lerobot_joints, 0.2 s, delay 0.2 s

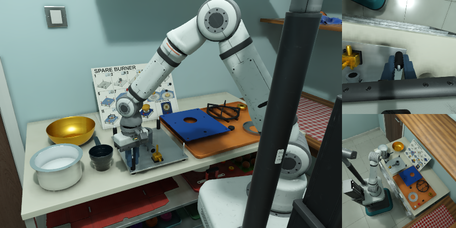R joints -60 28 114 0 38 32, 296 415 49, 0 0 -100, -47 88 0, 16. Torso joints 435. Base. Camera -451 436 585, 89 -18 -42, -19 -98 3
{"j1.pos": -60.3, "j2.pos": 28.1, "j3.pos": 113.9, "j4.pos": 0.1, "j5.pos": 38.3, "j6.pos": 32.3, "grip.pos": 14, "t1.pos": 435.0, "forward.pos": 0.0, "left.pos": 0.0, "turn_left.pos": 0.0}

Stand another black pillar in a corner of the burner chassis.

{"j1.pos": -60.4, "j2.pos": 28.2, "j3.pos": 114.0, "j4.pos": 0.1, "j5.pos": 38.1, "j6.pos": 32.3, "grip.pos": 29, "t1.pos": 434.9, "forward.pos": 0.0, "left.pos": 0.0, "turn_left.pos": 0.0}
